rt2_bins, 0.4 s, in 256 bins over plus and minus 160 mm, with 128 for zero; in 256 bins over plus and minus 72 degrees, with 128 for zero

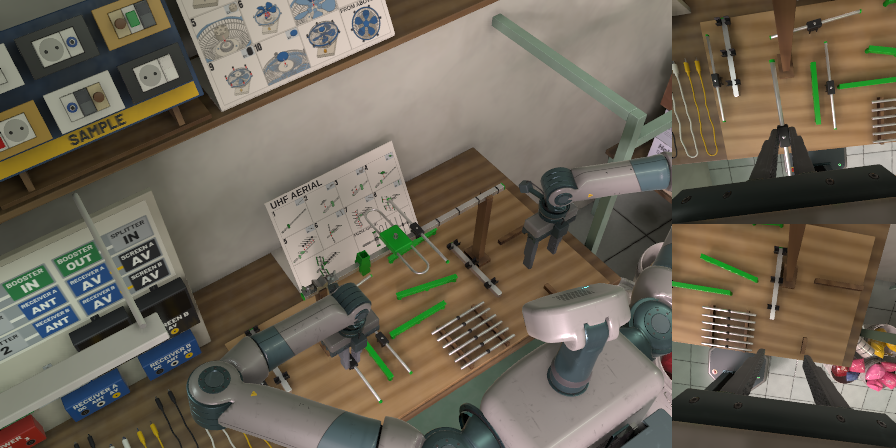R 433 -358 229, 1 0 -100, 1 -100 0, 70. L 477 190 184, 6 2 -100, 2 -100 -2, 19. Base. Camera -242 569 1666, 57 -30 -77, -53 -85 -6

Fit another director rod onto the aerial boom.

0 128 128 128 128 128 128 116 126 76 184 129 125 129 254 128 128 128
